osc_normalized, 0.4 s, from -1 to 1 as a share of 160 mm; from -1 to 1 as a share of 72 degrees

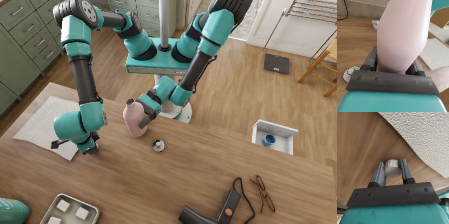R 744 -229 204, 0 0 -100, -84 -54 0, 36. L 651 -51 288, 81 -58 -11, -58 -81 1, 62. Camera 982 107 913, -52 -4 -86, -8 100 0

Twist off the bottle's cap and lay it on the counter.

[0.001, 0.000, -0.043, 0.000, 0.000, 0.000, -0.24, 0.001, -0.002, 0.055, 0.000, 0.000, 0.000, -0.12]
